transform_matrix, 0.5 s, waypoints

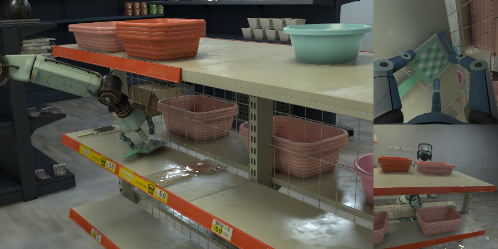R 372 -494 49, 54 -27 -80, -4 -96 29, 77, tips 0 -54 146, 32 18 145, -41 26 146. Camera -1201 -925 534, 95 17 -26, 17 -98 -4
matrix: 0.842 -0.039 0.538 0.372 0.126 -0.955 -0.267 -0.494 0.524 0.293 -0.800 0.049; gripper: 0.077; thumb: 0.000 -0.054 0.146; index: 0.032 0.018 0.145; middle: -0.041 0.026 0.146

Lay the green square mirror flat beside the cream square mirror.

matrix: 0.843 -0.312 0.438 0.514 -0.132 -0.910 -0.393 -0.361 0.521 0.273 -0.809 0.045; gripper: 0.062; thumb: 0.000 -0.049 0.146; middle: -0.035 0.020 0.145
